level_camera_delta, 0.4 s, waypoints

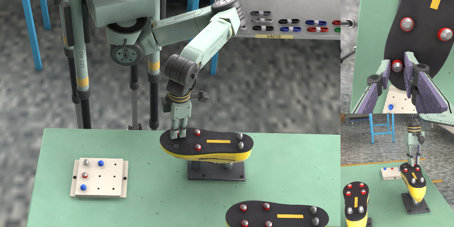R 65 1303 1067, 0 100 0, 23 0 -97, 21. Base. Camera 1460, 3 76 65, 100 -4 0

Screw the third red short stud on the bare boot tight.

R499500500500454500487 B500500500
